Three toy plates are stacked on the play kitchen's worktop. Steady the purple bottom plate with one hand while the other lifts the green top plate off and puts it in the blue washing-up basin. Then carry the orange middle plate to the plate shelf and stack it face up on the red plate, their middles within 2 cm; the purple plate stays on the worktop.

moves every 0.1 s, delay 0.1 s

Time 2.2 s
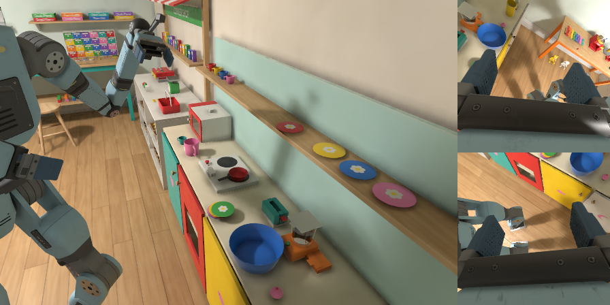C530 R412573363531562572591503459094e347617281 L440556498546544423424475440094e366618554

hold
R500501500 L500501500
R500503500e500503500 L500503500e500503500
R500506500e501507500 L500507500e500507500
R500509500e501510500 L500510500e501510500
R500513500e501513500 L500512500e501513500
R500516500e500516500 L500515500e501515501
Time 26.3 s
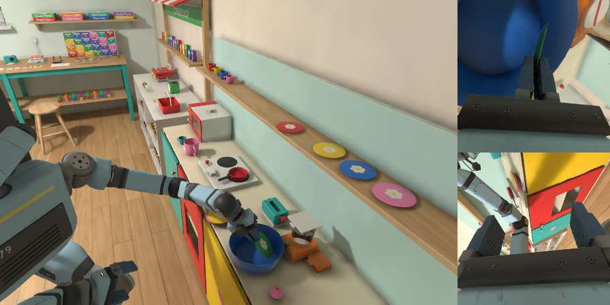C530 R427695389567542561469591471094e378617282 L526700435560580494579440492006e443700512

L500511500
L500509500500500500524
L501505500
hold
L501500500500500501500
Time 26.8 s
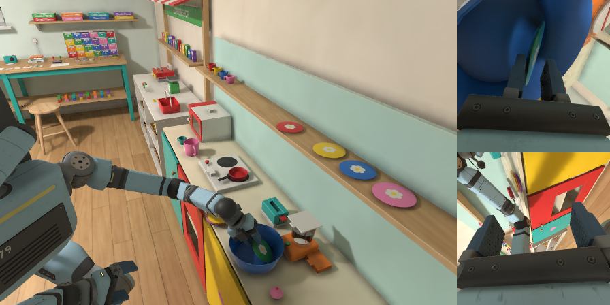C530 R427695389567542561469591471094e378617282 L527703435560580494579440492030e442701512

L501500500
L501501500500500501500
L502502500500500503530
L504504499501500506500
L506507499501500508540
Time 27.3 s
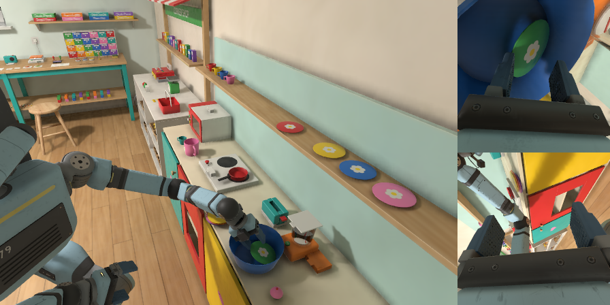C530 R427695389567542561469591471094e378617282 L528705435555583494583445491060e443701510

L508508499501500508534
L508509500501500509500
L506510499501500509500
L503512499501500508500
L500512500501499506500
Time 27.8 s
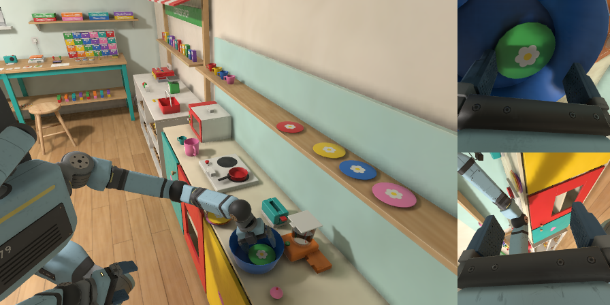C530 R427695389567542561469591471094e378617282 L531710434540591496591459490094e446699504

L496509500500500504500
L491505501
L488501502
L487498502
L490496501
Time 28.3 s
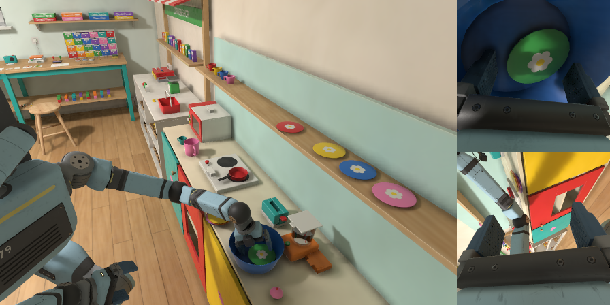C530 R427695389567542561469591471094e378617282 L526712435537593496592462490094e444701506

hold
hold
hold
hold
R500498500 L500499500
R500493500e500492501 L500494500e500492501
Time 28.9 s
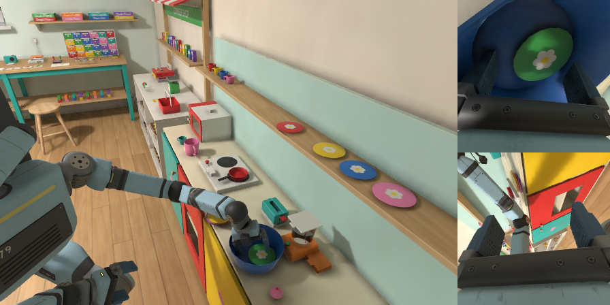C530 R427695389567542561469591471094e378616282 L525712435537593496592463490094e444701507

R500486500e501485501 L500486500e500484501
R500480500e500479500 L500479500e500480500
R500476500e498476500 L500475500e501479499
R500476500e498476500 L500476500e501479499
R499479500e499479500 L500479500e500480500
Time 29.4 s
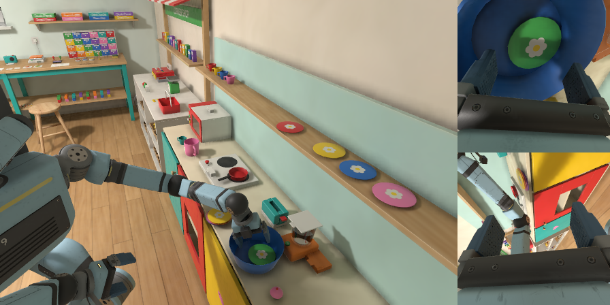C530 R427683389567542561469591471094e377605282 L525700435537593496592463490094e444690507

R500482500e500482500 L500482500e500481500
R501483500e500482500 L500482500e500481500
R500481500e500481500 L500481500e500481500
R500481500e500481499 L500481500e500481500
R500481500e500481499 L500481500e500481500
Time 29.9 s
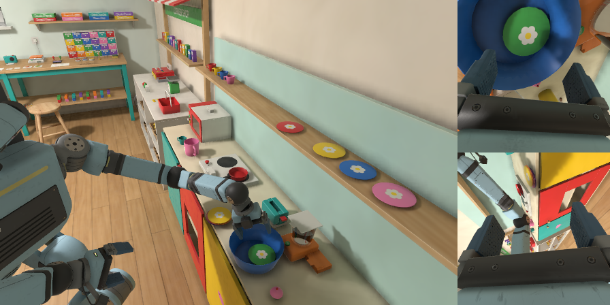C530 R427672389567542561469591471094e377594282 L525689435537593496592462490094e445680507

R500483500e501483500 L500483500e499482500
R500488500e503487500 L500488500e498484501
R500495500e503494501
L500500500
hold
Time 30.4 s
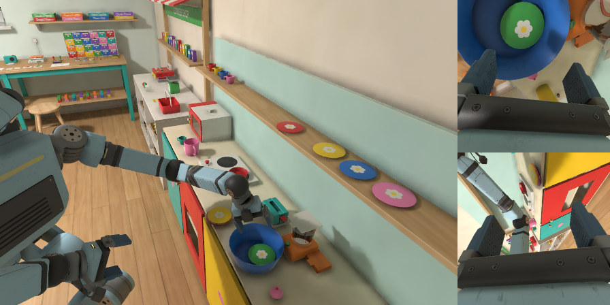C530 R427668389567542561469591471094e378589282 L525685435537593496592463490094e444673507

hold
hold
L493501506500497498500
L485503513500495496500
L476505520501493494500
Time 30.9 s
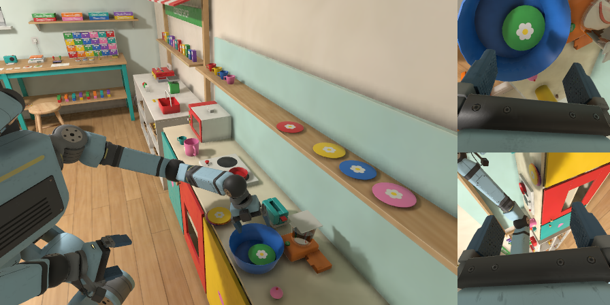C530 R427667389567542561469591471094e378589282 L522685438540592497591460494094e442675511

L470507526501491493500
L466508529501490492500
L465508530501489492500
L464509530501489492500
L464512530501489491500
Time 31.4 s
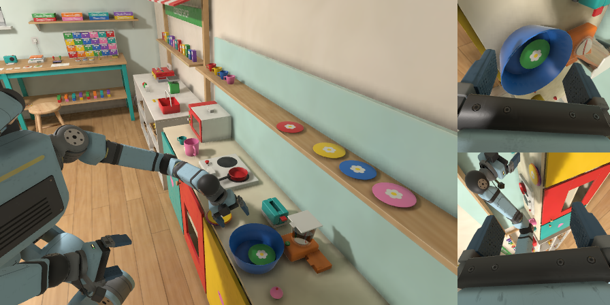C530 R427667389567542561469591471094e378589282 L503689453554584508583446510094e428678531

L465516529501489492500
L467520528501490493500
L470525526501491494500
L472530524501492496500
L475531521502493497500
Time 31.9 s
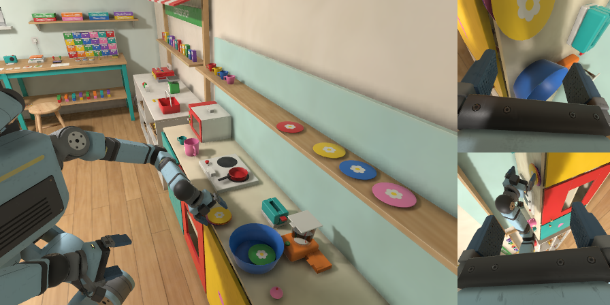C530 R427667389567542561469591471094e378589282 L486701469562576520572435524094e412677548

L479529518502495497500
L484523514501496498500
L488516509501497499500
L494508504
L499502501500499500500
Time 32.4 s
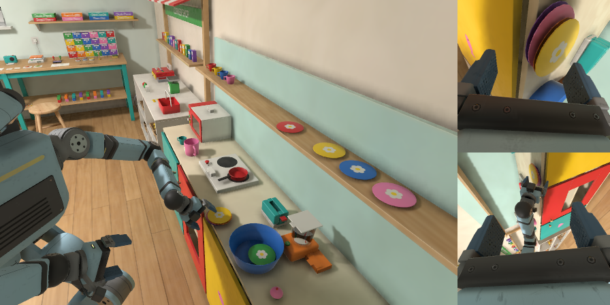C530 R427667389567542561469591471094e378588282 L478712475563573526568432527094e405676554

hold
L500500500
L501501501
L506508503
L511515505
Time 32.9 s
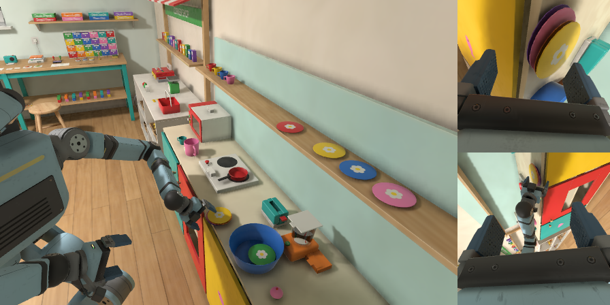C530 R427667389567542561469591471094e378588282 L479714476563573526568432528094e405677553

L511516505
L509514504
L505512502
L500510500
L494506498
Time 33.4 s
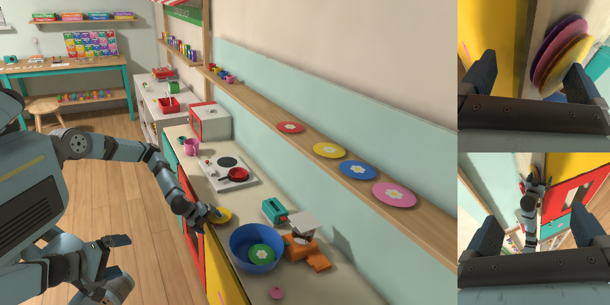C530 R427667389567542561469591471094e378588282 L483721477563573526567432528094e405679552

L487505495
L485505494
L485503494500500500500
L491498497503500494500
L499492500505500488460
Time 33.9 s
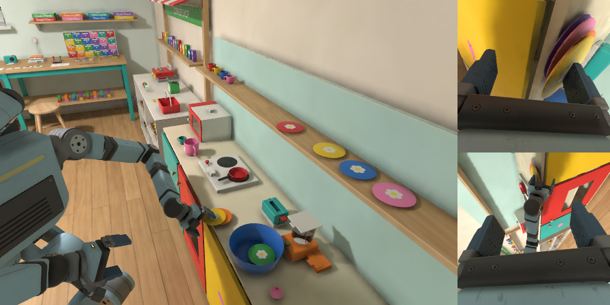C530 R427667389567542561469591471094e378589282 L477720475567569528564427526094e403680552

L502486501506500484460
L501484501507500483460
L501487500507500483460
L501492500507500483460
L501495500507500483468
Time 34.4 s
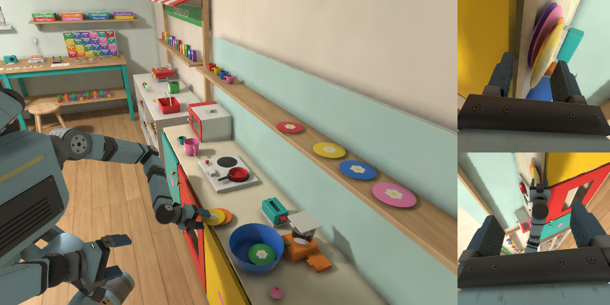C530 R427667389567542561469591471094e378588282 L478714475585540535537408515053e402682552

L500497500507500484460
L500498500504500490469
L501498501
hold
hold
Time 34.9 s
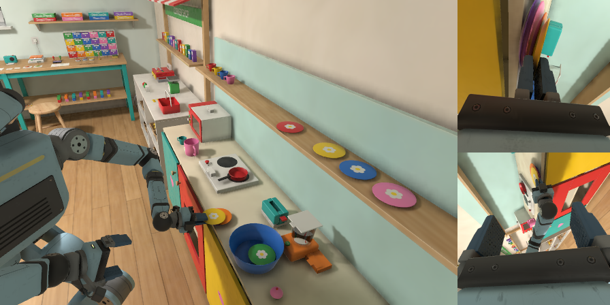C530 R427667389567542561469591471094e378588282 L478712476590524536522403509007e401684551

L501501500
hold
L500499500
L498494499
L497488499
L496482498
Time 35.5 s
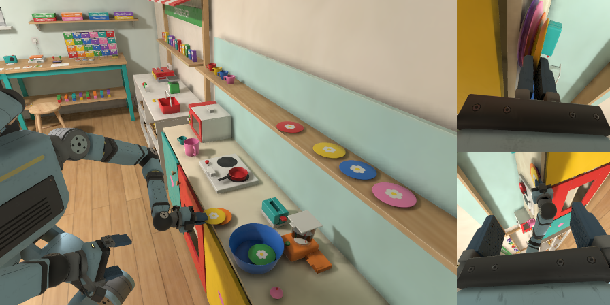C530 R427667389567542561469591471094e378588282 L477711475590524536522403510007e401683551

L496479498
L497486499
Le503497501
hold
hold
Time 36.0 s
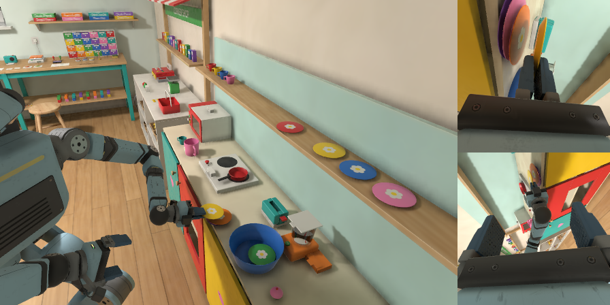C530 R427667389567542561469591471094e378589282 L476704475590524536522403510006e403681552

L498500511501500499500
L496500523501500498500
L494500534501500497500
L492501542501500497500
L490502547502500497500
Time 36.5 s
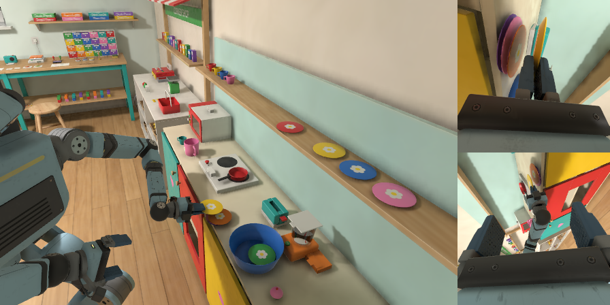C530 R427667389567542561469591471094e378589282 L474704487591521537519402508006e398668563

L490504547502499497500
L493514536501499497500
L496523522
L498524511
R500500500 L499519503500500500500
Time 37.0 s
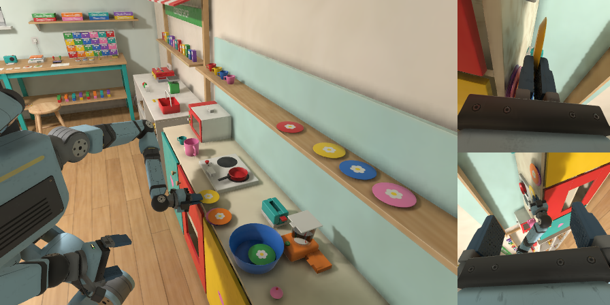C530 R427667389567542561469591471094e378589282 L470711506591516538514401506006e395656569

L500514500
L500511499500500500518
L500507500
L500503500
hold
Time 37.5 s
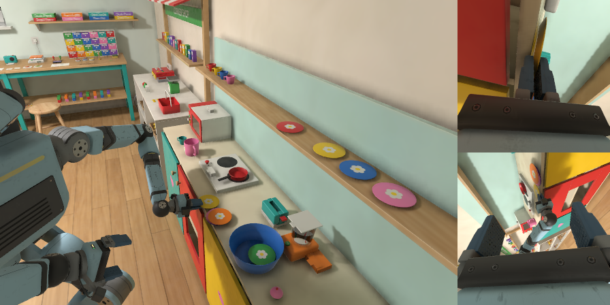C530 R427667389567542561469591471094e378589282 L470718506591515538514401506018e394660568

L500501500
hold
L500501500
hold
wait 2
L490500495
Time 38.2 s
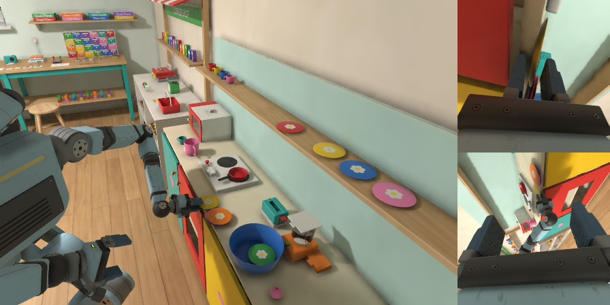C530 R427667389567542561469591471094e378589282 L470718506591516537514401506024e394660568

L482499490500500501500e500500500
L487496484498500506500
L497492479496500510500
L504491476494500513500
L509490475493500515540
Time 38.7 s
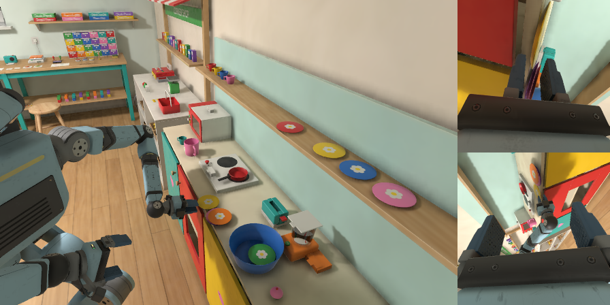C530 R427667389567542561469591471094e378589282 L465716498589527537525404510024e396662567

L512491475493500516540
L513495475494500516540
L514498476494501516540
L515500478493500515527
L515502479494500514500
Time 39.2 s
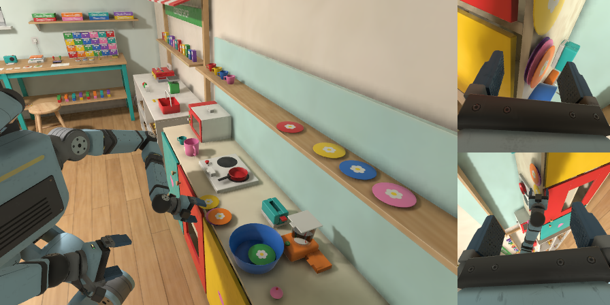C530 R427667389567542561469591471094e378588282 L472713484576557531553418521094e401670560

L514503481495500513500
L511502485495500510500
L508501490497500507500
L504500495
L501500498499500501500
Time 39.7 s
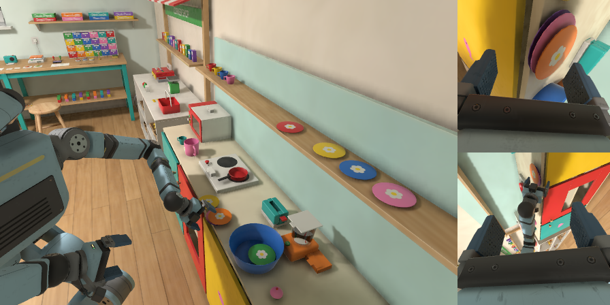C530 R427667389567542561469591471094e378588282 L479714476563573527567431527094e406676554

hold
hold
L505508503
L511516505
L511517505
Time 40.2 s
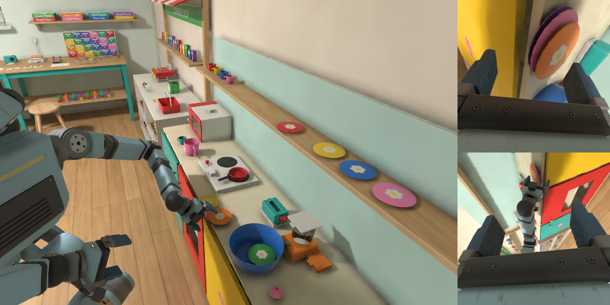C530 R427667389567542561469591471094e378589282 L480716476563573526568432528094e406677553

L508514504
L504512502
L501510500
L494506497
L487505494
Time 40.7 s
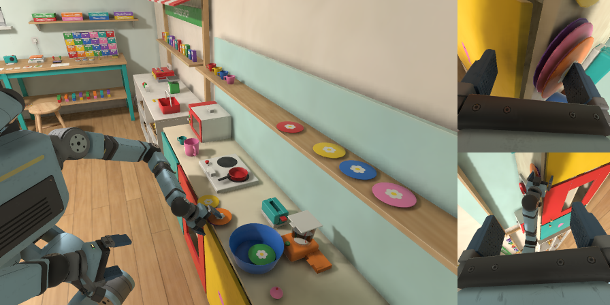C530 R427667389567542561469591471094e378589282 L483722478564573526567431528094e405678552

L483504493
L484503494500500500500
L491498497503500494500
L499492500505500488460
L502485500506500484460
